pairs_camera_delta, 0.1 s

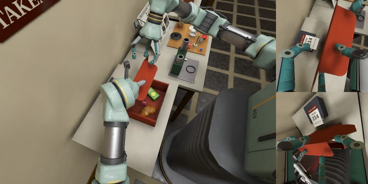R 28 -161 608, -24 78 58, 93 2 36, 77, tips 0 -46 146, 41 22 146, -40 24 147. L -34 -15 562, 8 -11 99, 89 -44 -12, 77, tips 0 47 146, 40 -23 147, -39 -25 147. Base. Camera 1503, -2 -50 -86

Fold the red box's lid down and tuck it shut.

R: position x=-5 y=+4 z=+12 rotation rx=+4.5 ry=-3.9 rz=-5.9 grip=+1 thumb thumb_x=+0 thumb_y=+0 thumb_z=+0 index index_x=+0 index_y=+1 index_z=+0 middle middle_x=+0 middle_y=+0 middle_z=+0 | L: position x=-1 y=+1 z=+2 rotation rx=-0.3 ry=-0.2 rz=+0.0 grip=-1 thumb thumb_x=+0 thumb_y=-2 thumb_z=+1 index index_x=+0 index_y=+0 index_z=+0 middle middle_x=-1 middle_y=+0 middle_z=+0 | base forward=+0 left=+0 turn_left=+0.0
